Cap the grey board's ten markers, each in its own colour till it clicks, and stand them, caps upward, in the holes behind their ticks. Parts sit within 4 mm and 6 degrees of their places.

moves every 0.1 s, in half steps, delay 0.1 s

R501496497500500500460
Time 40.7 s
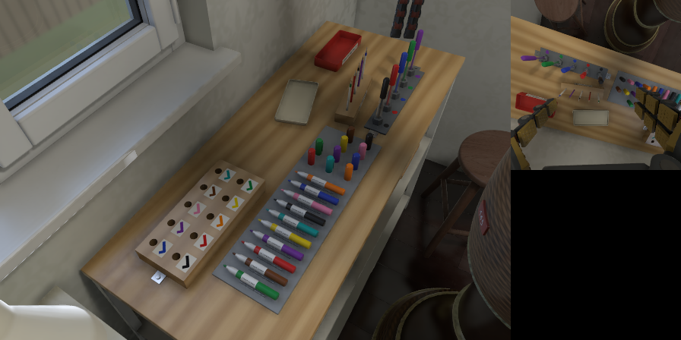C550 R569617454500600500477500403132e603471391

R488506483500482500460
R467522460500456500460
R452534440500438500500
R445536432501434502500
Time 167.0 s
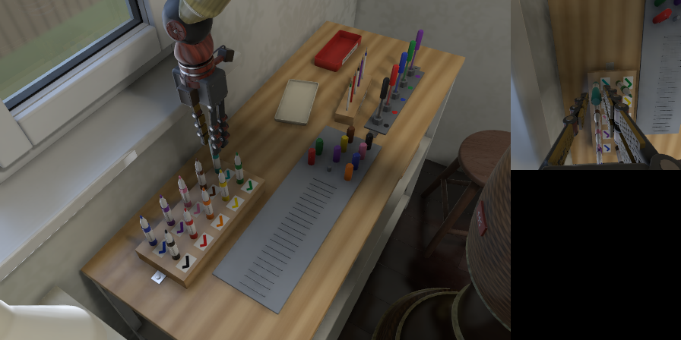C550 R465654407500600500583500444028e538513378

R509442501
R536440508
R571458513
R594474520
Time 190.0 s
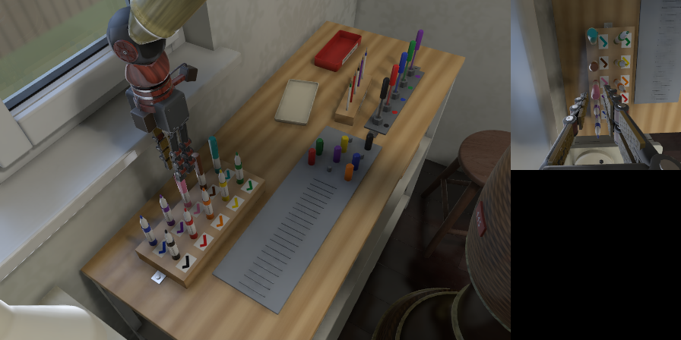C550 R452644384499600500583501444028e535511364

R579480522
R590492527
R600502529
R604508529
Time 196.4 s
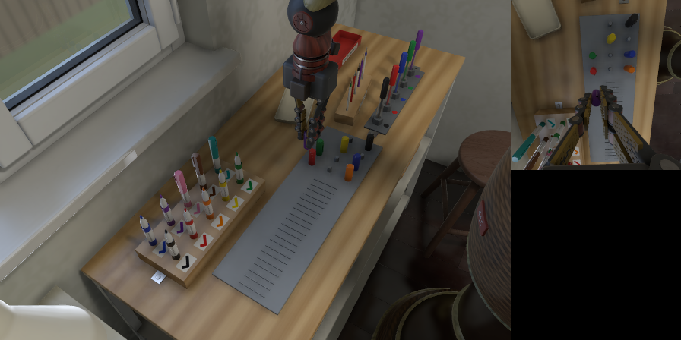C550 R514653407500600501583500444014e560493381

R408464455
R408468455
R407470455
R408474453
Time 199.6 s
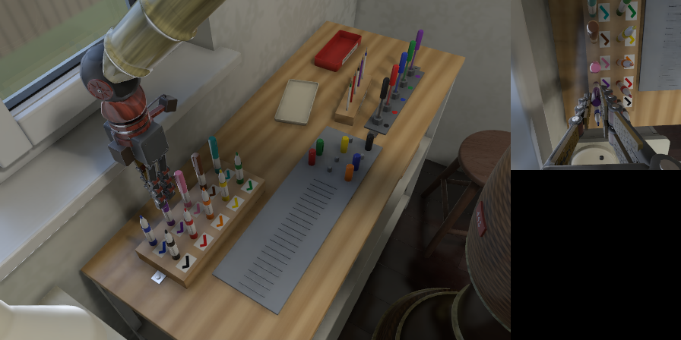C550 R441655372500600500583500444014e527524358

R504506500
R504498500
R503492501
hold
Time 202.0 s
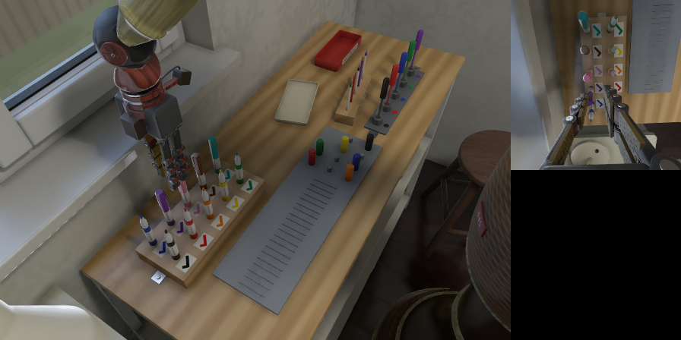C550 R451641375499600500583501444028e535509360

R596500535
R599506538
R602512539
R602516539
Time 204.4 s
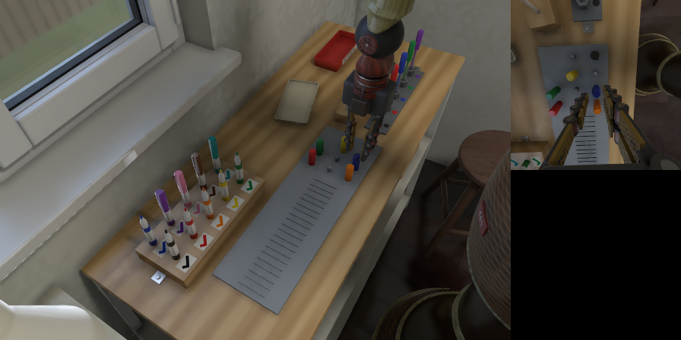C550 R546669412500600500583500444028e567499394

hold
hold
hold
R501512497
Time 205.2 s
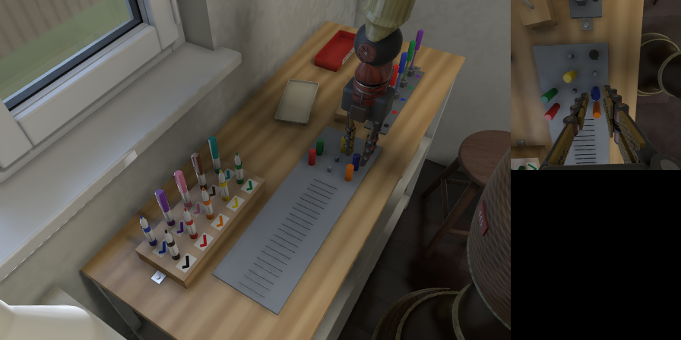C550 R546675412500600500583500444028e564505396

R503512497
hold
hold
hold
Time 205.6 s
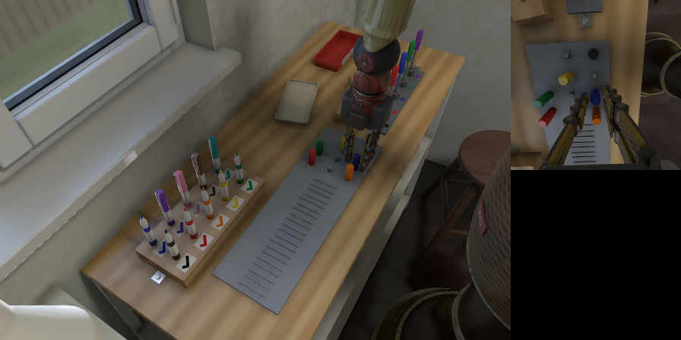C550 R546678411500600500583500444028e563506397

R502498499500500500473
hold
hold
hold
R501496497
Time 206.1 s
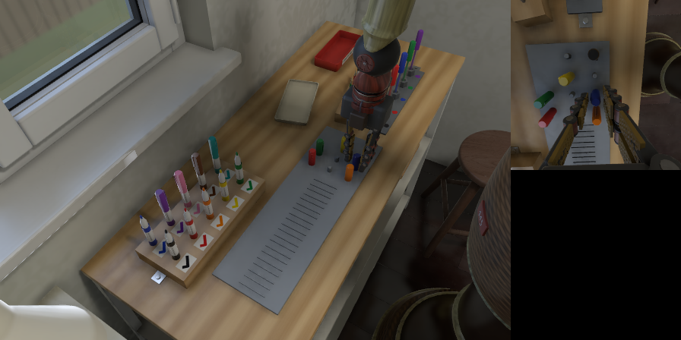C550 R546678412500600500583500444027e563507397

hold
hold
hold
hold
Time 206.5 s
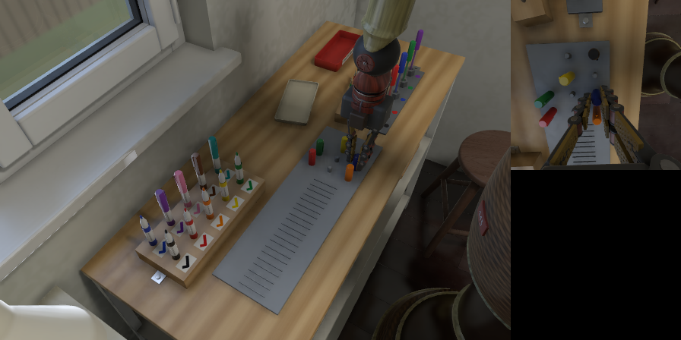C550 R546678412500600500583500444017e563506397

hold
hold
hold
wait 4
R503468497
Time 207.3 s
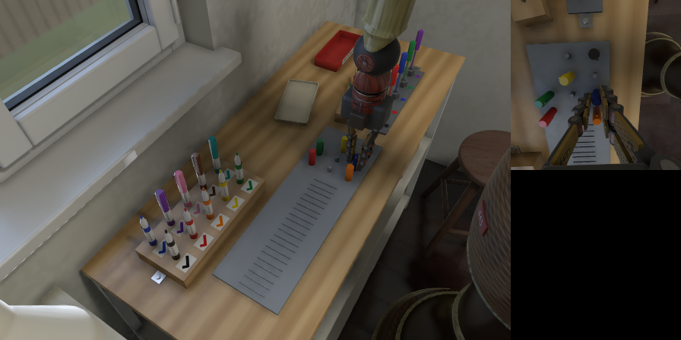C550 R546678412500600500583500444016e563506397

R500440496
R485428496
R469432494
R449438487
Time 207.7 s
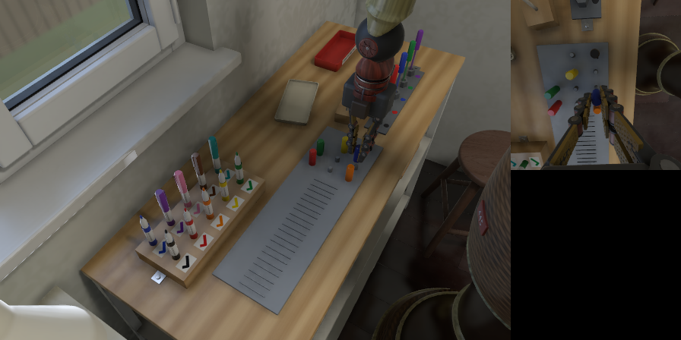C550 R544666411500600500583501444016e568495391

R434444478
R424450470
R417454464
R413458459
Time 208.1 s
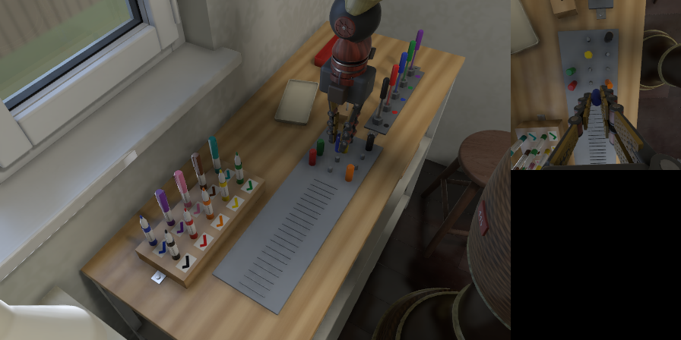C550 R529655406500600500583500444016e565490381

R408462459
R407466457
R407470455
R406474454
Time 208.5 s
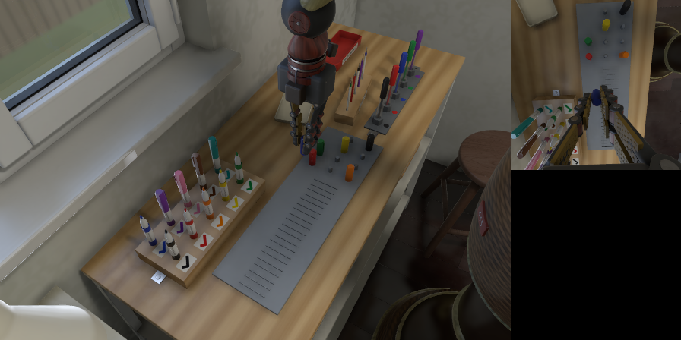C550 R508647397501600500583500444016e558489372

R406478454
R408480453
R408480453
R406482454
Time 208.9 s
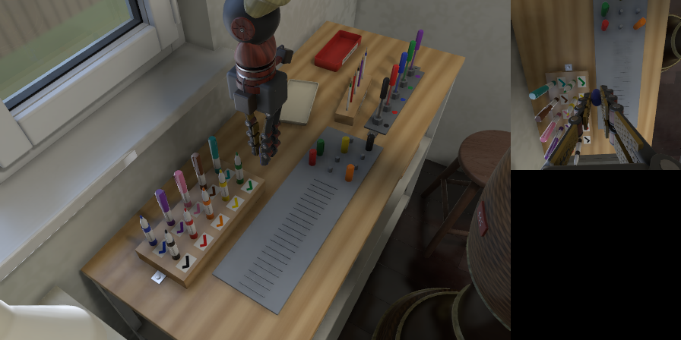C550 R487643386501600500583500444016e550493365

R406484453
R406488453
R407490455
R405490456
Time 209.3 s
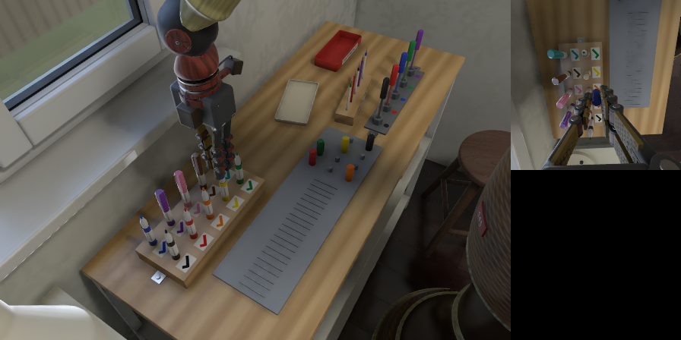C550 R466640375501600500583499444016e541502359

R407492455
R411496456
R415500458
R423502463
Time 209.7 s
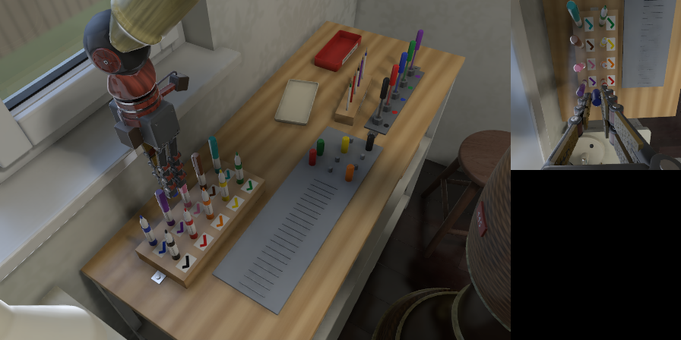C550 R447640366501600500583499444016e534511355

R438504472
R467502484
hold
hold
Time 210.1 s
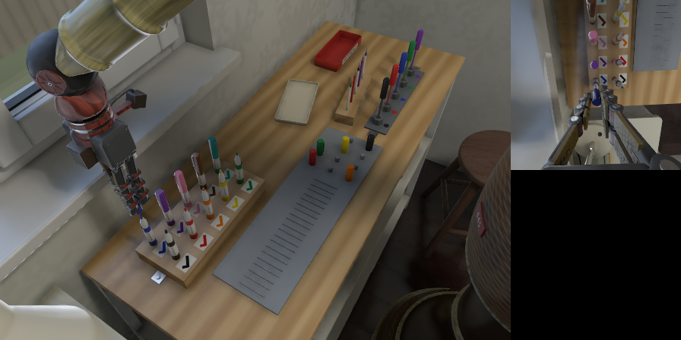C550 R434641360501600500583499444016e527522351

hold
hold
R501498502
R500498504
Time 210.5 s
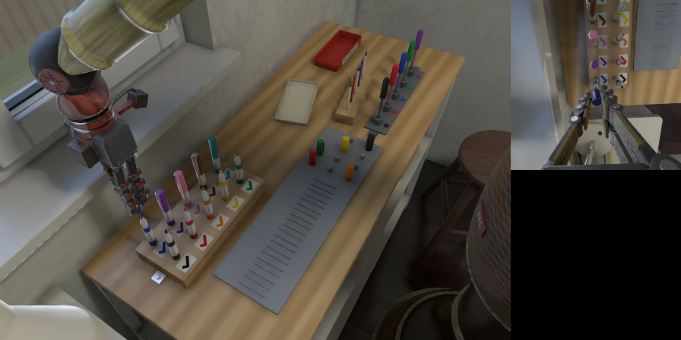C550 R434641360500600500583500444016e527522351

R501498506
hold
hold
hold
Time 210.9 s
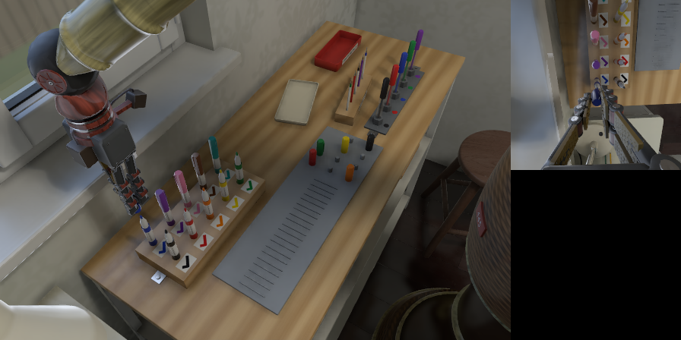C550 R433641360500600500583500444016e527522351

R504520500
R506544498
R506554499
R503544501
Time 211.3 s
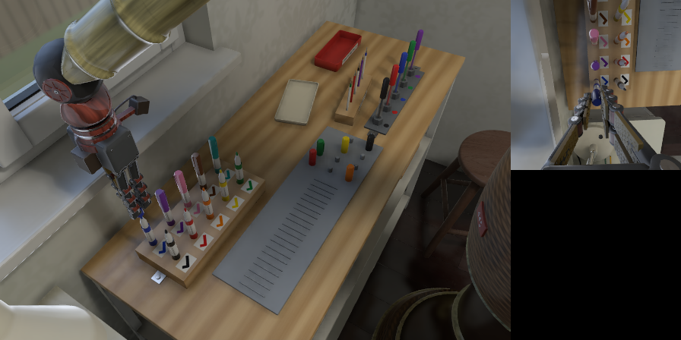C550 R434648360500600500583500444016e526527351

R503534501
R504520500
R505510502
R505506502
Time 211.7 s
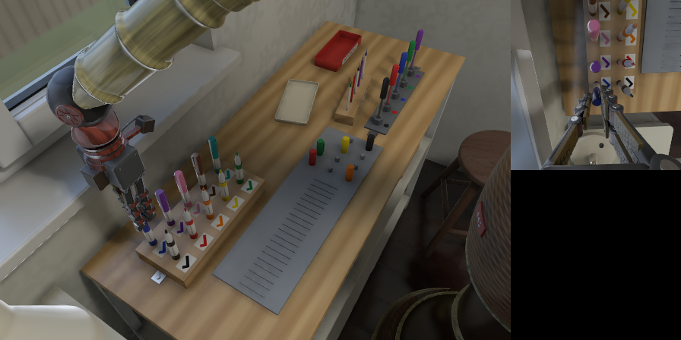C550 R434654360500600500583500444016e525531351

R503500501
R503492501
hold
hold
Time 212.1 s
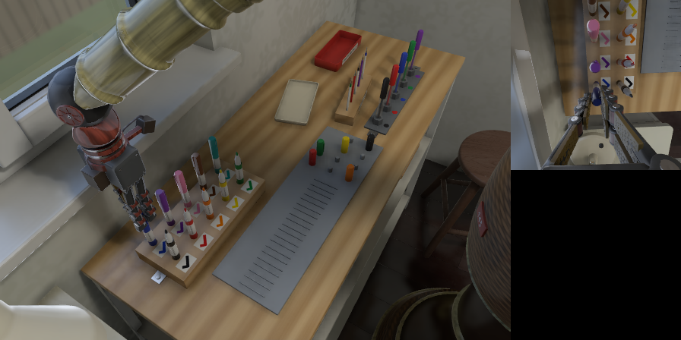C550 R434654360500600500583500444016e525531351

R505492502
hold
hold
R503498501500500500511
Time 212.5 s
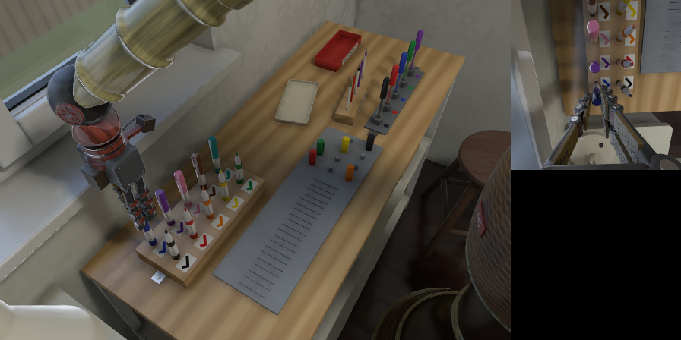C550 R434654360500600500583500444016e525530352

Re489512500
R503496501
hold
hold
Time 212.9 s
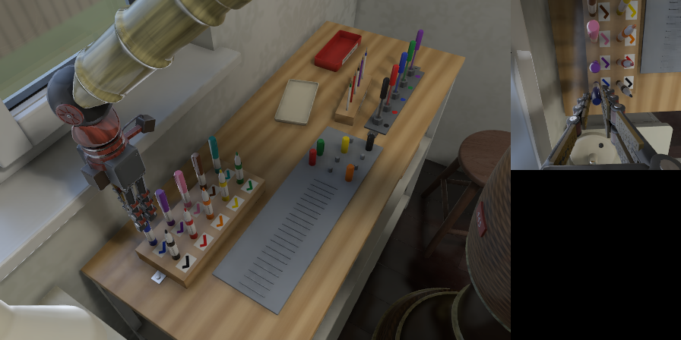C550 R434654360500600500583500444027e524530352

hold
R503488501
R503462501
R509440505
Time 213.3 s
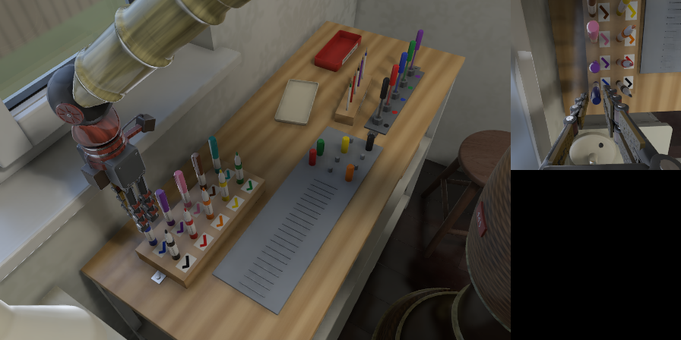C550 R434653360500600500583500444027e525529351

R527438512
R552456524
R567468534
R578480540
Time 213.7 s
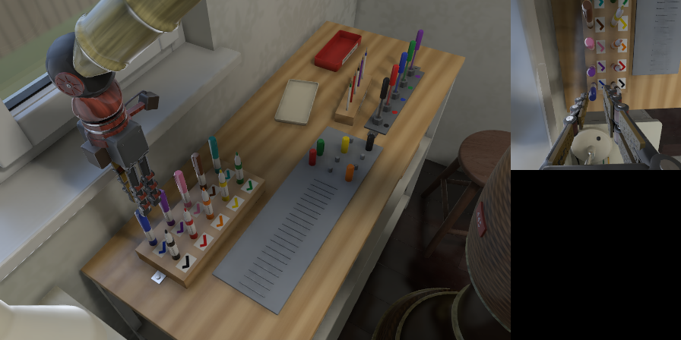C550 R441642363500600500583500444027e531514354

R587488545
R595496548
R598502549
R598506549
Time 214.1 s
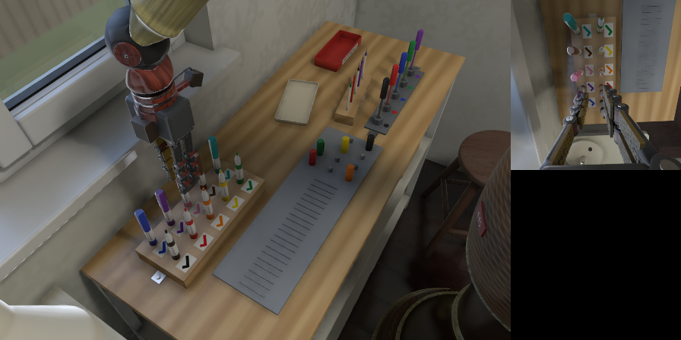C550 R460640373499600500583500444027e541501359

R597510552
R597514552
R595518553
R592522556
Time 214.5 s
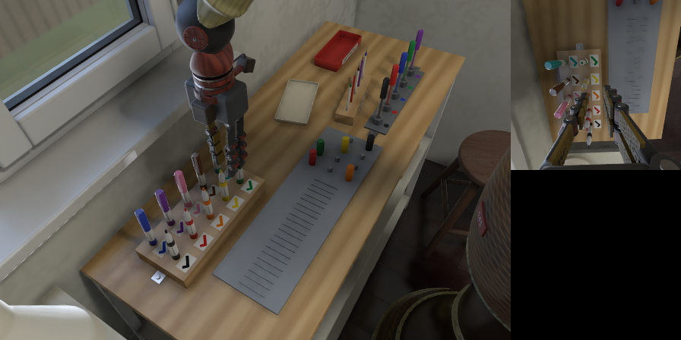C550 R478643383499600500583500444027e547496365

R590524557
R590526557
R585528561
R582534565
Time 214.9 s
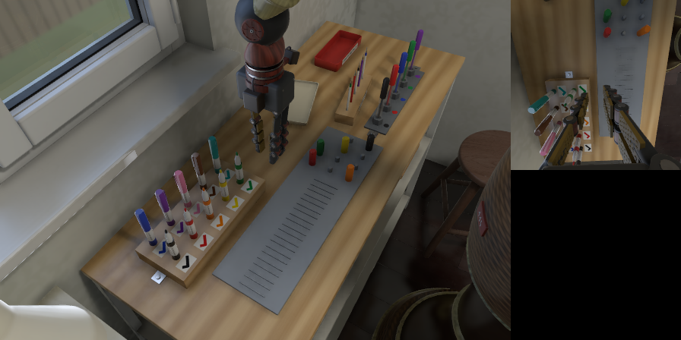C550 R497649396499600499583500444027e554493373

R575538568
R569540568
R565542570
R560544568
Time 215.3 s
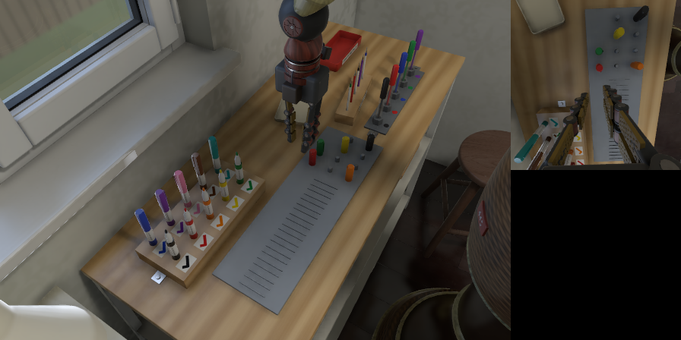C550 R514658411500600499583500444027e558497385

R551544563
R541538550
R524520525
R506502504
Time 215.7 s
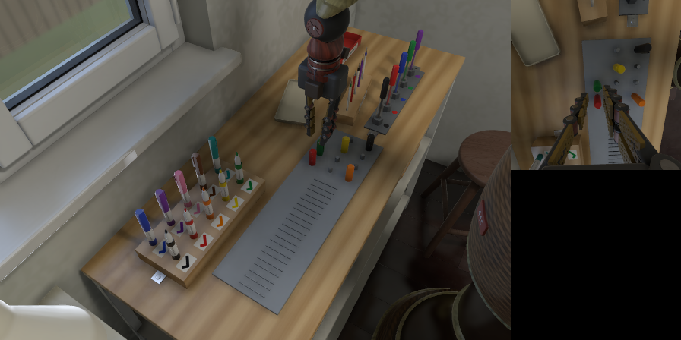C550 R526669425500600499583499444027e561505398

hold
hold
hold
hold
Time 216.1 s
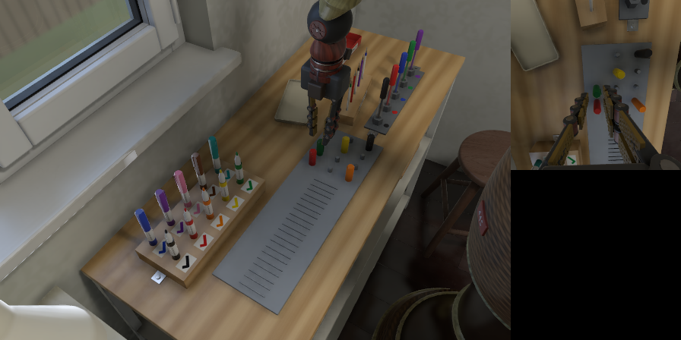C550 R526669425500600500583500444027e561504397

R501496497
hold
hold
hold
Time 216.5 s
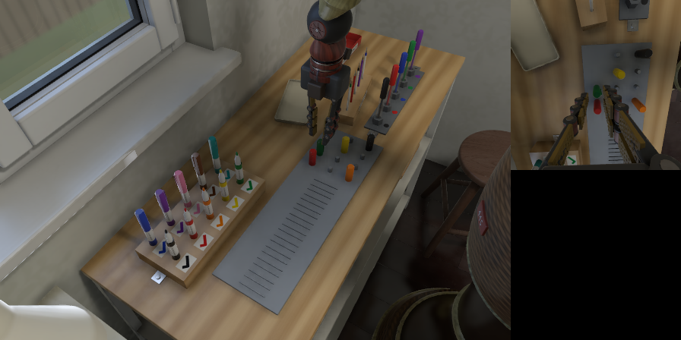C550 R526669425500600500583500444027e561504397

R503510497
R502526495
R502534495
R501532497
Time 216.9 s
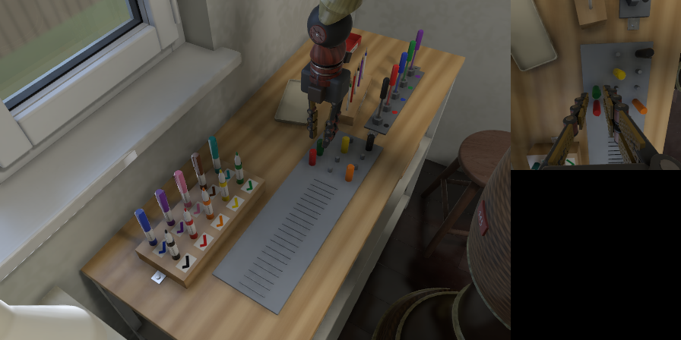C550 R526673425500600500583500444027e559508398

R503524497
R504512498
hold
R503498497
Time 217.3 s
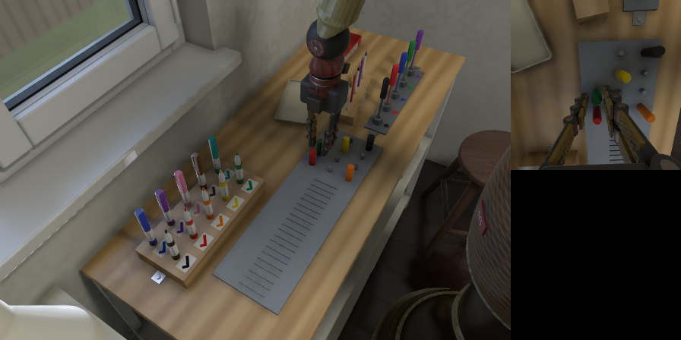C550 R526678425500600500583500444027e558512399

hold
R501498497500500500473
hold
hold
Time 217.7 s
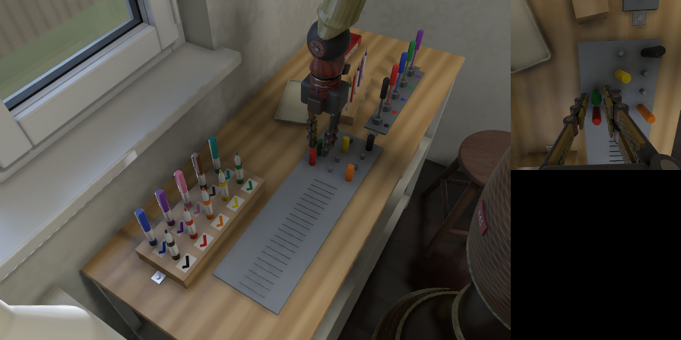C550 R526678425500600500583500444027e558512399

hold
hold
hold
hold
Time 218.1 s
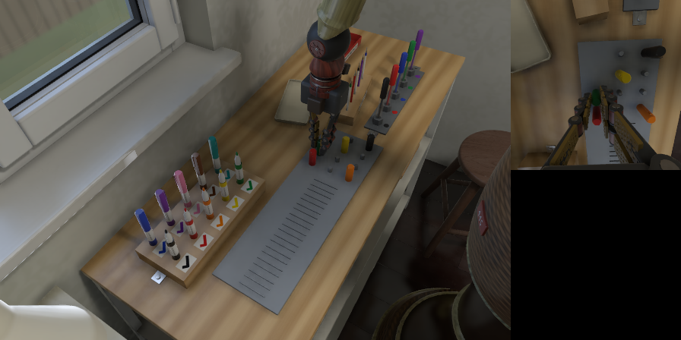C550 R526678425500600500583500444016e558512399

hold
hold
hold
hold
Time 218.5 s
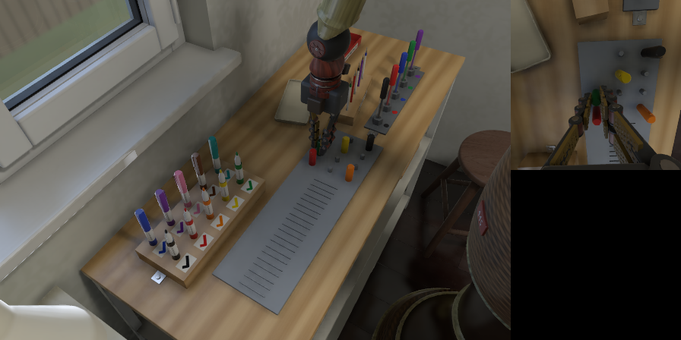C550 R526678425500600500583500444015e558512399

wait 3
R503496497
hold
hold
R501466497
R500438496
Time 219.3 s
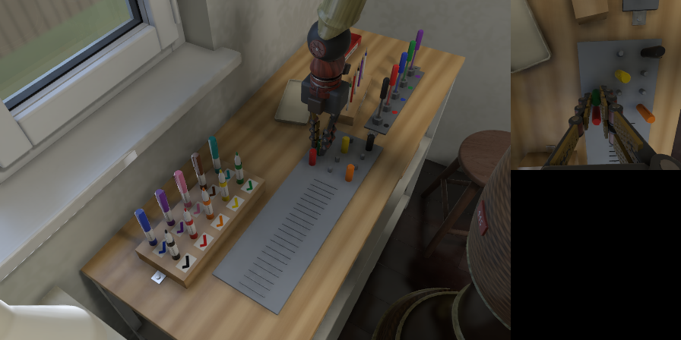C550 R526677425500600500583500444015e558512399

R492422492
R485422485
R471424478
R462428466
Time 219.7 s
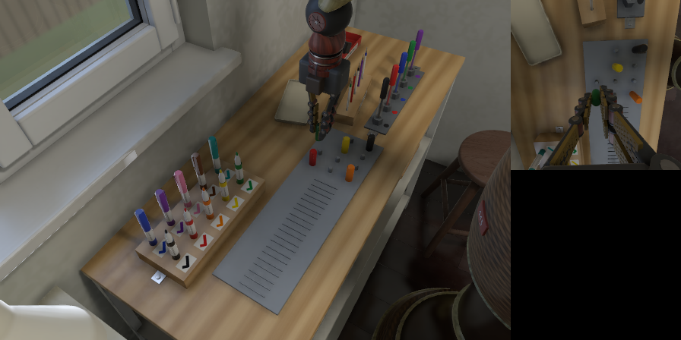C550 R523659422500600500583500444015e563497392

R451432458
R441436454
R433442451
R428450450
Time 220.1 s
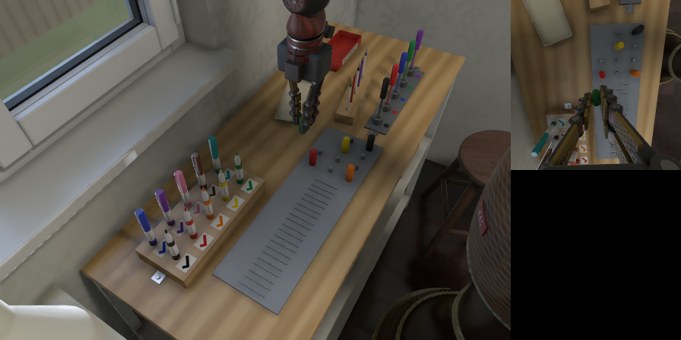C550 R510646412500600500583500444015e562490382

R423462453
R420472456
R418484461
R416492467
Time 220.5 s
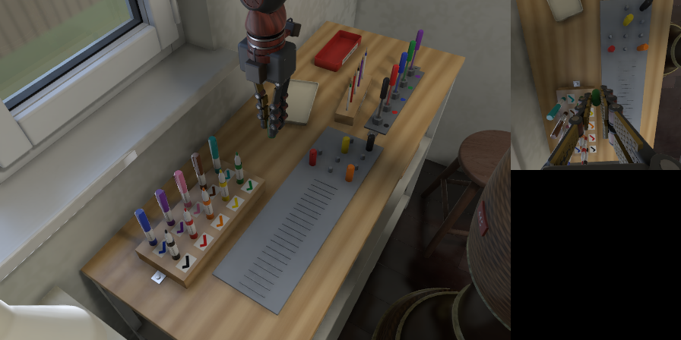C550 R492640402501600500583499444015e555491374

R425502472
R436504478
R465502489
R490498498
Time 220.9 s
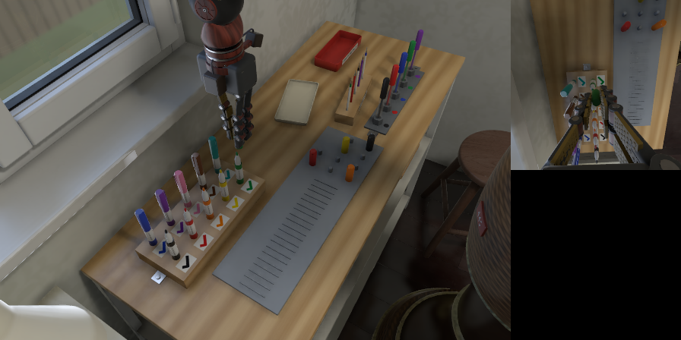C550 R478641397501600500583499444015e548497372

R504496500
hold
hold
hold
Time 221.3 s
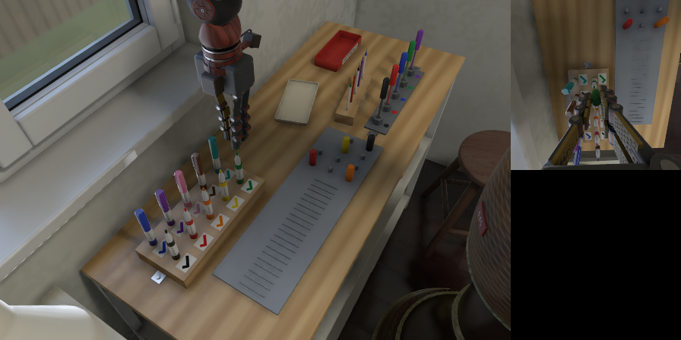C550 R478641397500600500583500444015e549497372

R501498502
R502498504
hold
hold
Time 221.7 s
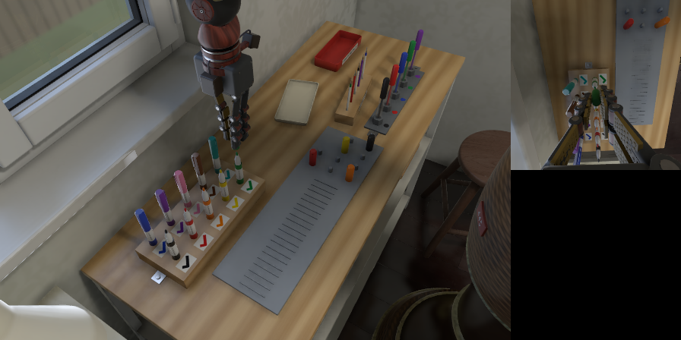C550 R478641398500600500583500444015e548497372

hold
R502510504
R502522506
R502528504
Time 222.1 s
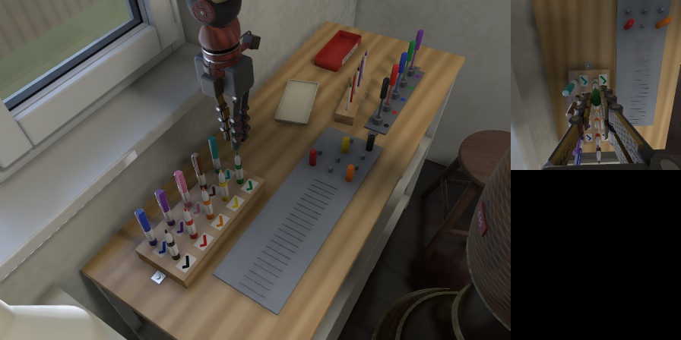C550 R478643398500600500583500444015e548498372

R501526502
R502534499
R504540498501500502500
R504534498
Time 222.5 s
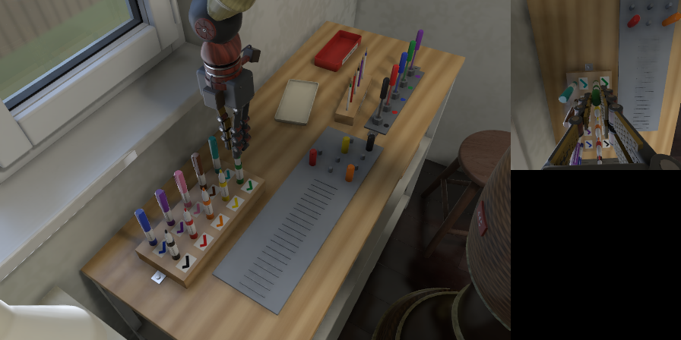C550 R478652398500600500583500444015e544504374

R502520499
R503510501
R503506501
R503498501
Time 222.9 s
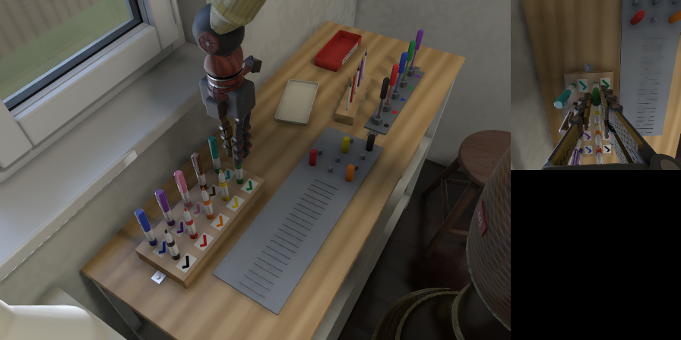C550 R478655399500600500583500444015e543506374

R504492498
R502490499
hold
hold
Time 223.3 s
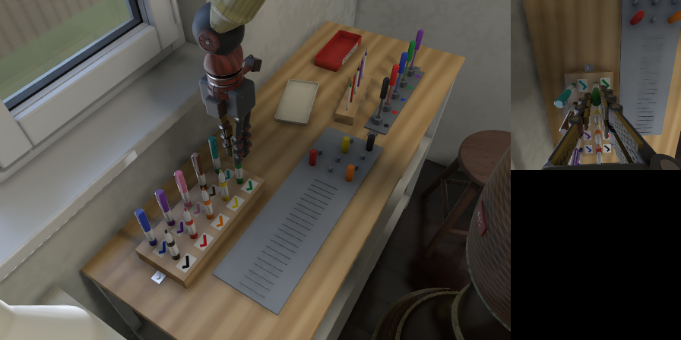C550 R478654398500600500583500444015e544506374

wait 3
R504496500
hold
hold
R502494499
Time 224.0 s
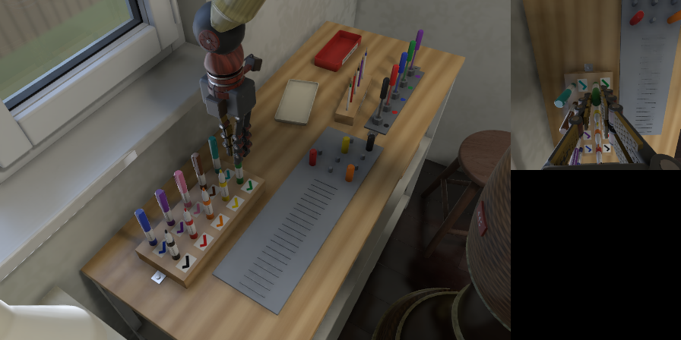C550 R478654398499600500583500444015e544505374

hold
R502496499
R502498499500500500513
hold
